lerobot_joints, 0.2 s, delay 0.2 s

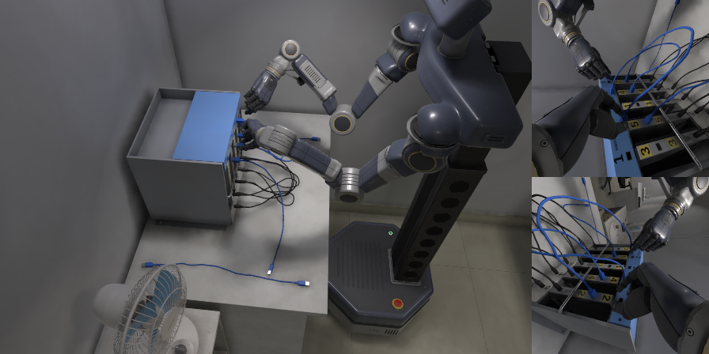R joints -19 41 35 94 29 -99 -109, 587 -124 304, 70 7 -71, -5 100 5, 9, tips 16 30 124, 16 64 125, 6 43 75, -10 41 66, -21 39 60. L joints -20 37 21 97 29 -91 -96, 577 56 307, 69 -5 -72, 3 100 -5, 2, tips 15 -36 125, 15 -60 127, 7 -45 65, -10 -42 58, -21 -41 52. Torso joints 631. Base. Camera 391 948 1234, 8 -63 -77, -99 -11 -2
{"right_j1.pos": -18.6, "right_j2.pos": 41.0, "right_j3.pos": 34.9, "right_j4.pos": 94.3, "right_j5.pos": 29.0, "right_j6.pos": -99.5, "right_j7.pos": -109.4, "right_grip.pos": 9, "right_thumb_x.pos": 15.6, "right_thumb_y.pos": 30.0, "right_thumb_z.pos": 124.4, "right_index_x.pos": 15.6, "right_index_y.pos": 64.1, "right_index_z.pos": 125.4, "right_middle_x.pos": 6.4, "right_middle_y.pos": 43.4, "right_middle_z.pos": 74.5, "right_ring_x.pos": -9.9, "right_ring_y.pos": 40.6, "right_ring_z.pos": 66.1, "right_little_x.pos": -21.5, "right_little_y.pos": 38.8, "right_little_z.pos": 59.7, "left_j1.pos": -20.1, "left_j2.pos": 37.2, "left_j3.pos": 20.7, "left_j4.pos": 96.9, "left_j5.pos": 28.8, "left_j6.pos": -91.3, "left_j7.pos": -95.8, "left_grip.pos": 2, "left_thumb_x.pos": 14.7, "left_thumb_y.pos": -35.7, "left_thumb_z.pos": 124.6, "left_index_x.pos": 15.4, "left_index_y.pos": -60.1, "left_index_z.pos": 126.6, "left_middle_x.pos": 6.8, "left_middle_y.pos": -44.8, "left_middle_z.pos": 64.9, "left_ring_x.pos": -9.7, "left_ring_y.pos": -41.8, "left_ring_z.pos": 58.1, "left_little_x.pos": -21.3, "left_little_y.pos": -40.7, "left_little_z.pos": 52.2, "t1.pos": 630.9, "forward.pos": 0.0, "left.pos": 0.0, "turn_left.pos": 0.0}

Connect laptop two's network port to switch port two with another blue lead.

{"right_j1.pos": -18.6, "right_j2.pos": 41.0, "right_j3.pos": 34.9, "right_j4.pos": 94.3, "right_j5.pos": 29.0, "right_j6.pos": -99.5, "right_j7.pos": -109.4, "right_grip.pos": 9, "right_thumb_x.pos": 15.8, "right_thumb_y.pos": 30.0, "right_thumb_z.pos": 124.3, "right_index_x.pos": 15.4, "right_index_y.pos": 64.1, "right_index_z.pos": 125.3, "right_middle_x.pos": 6.4, "right_middle_y.pos": 43.3, "right_middle_z.pos": 74.6, "right_ring_x.pos": -9.9, "right_ring_y.pos": 40.6, "right_ring_z.pos": 66.1, "right_little_x.pos": -21.2, "right_little_y.pos": 38.8, "right_little_z.pos": 59.8, "left_j1.pos": -19.3, "left_j2.pos": 38.4, "left_j3.pos": 20.8, "left_j4.pos": 94.6, "left_j5.pos": 29.4, "left_j6.pos": -90.4, "left_j7.pos": -97.1, "left_grip.pos": 0, "left_thumb_x.pos": 16.0, "left_thumb_y.pos": -43.9, "left_thumb_z.pos": 122.4, "left_index_x.pos": 16.5, "left_index_y.pos": -50.7, "left_index_z.pos": 123.6, "left_middle_x.pos": 6.8, "left_middle_y.pos": -44.8, "left_middle_z.pos": 65.1, "left_ring_x.pos": -9.8, "left_ring_y.pos": -41.8, "left_ring_z.pos": 58.2, "left_little_x.pos": -21.5, "left_little_y.pos": -41.5, "left_little_z.pos": 51.5, "t1.pos": 630.9, "forward.pos": 0.0, "left.pos": 0.0, "turn_left.pos": 0.0}
